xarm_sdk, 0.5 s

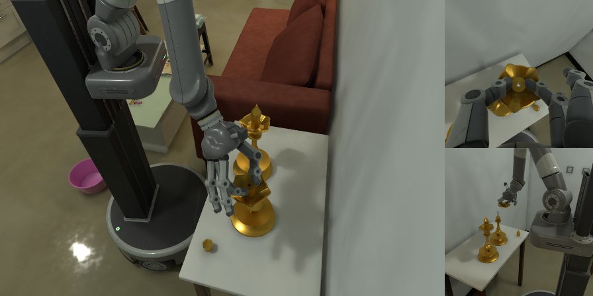R 475 -392 1045, 51 -45 -74, -66 -75 0, 23, tips 0 -25 175, 30 95 176, 0 22 177, -30 94 176. Base. Camera 466 -830 1672, -8 66 -74, 100 8 -4
arm.set_servo_cartesian([475.2, -392.1, 1044.7, 179.9, -42.7, -41.1])
arm.set_gripper_position(129)
arm.move_thumb(0.0, -24.8, 175.0)
arm.move_index(30.3, 94.5, 175.8)
arm.move_middle(0.0, 21.6, 177.0)
arm.move_ring(-30.3, 94.5, 176.0)
base.move(0.0, 0.0, 0.0)

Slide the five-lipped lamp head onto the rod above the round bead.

arm.set_servo_cartesian([493.0, -308.7, 1060.8, 179.8, -40.3, -43.5])
arm.set_gripper_position(48)
arm.move_thumb(0.0, -7.7, 168.0)
arm.move_index(30.3, 94.5, 175.7)
arm.move_middle(0.0, -4.7, 165.9)
arm.move_ring(-30.3, 94.5, 175.9)
base.move(0.1, 0.0, 0.0)
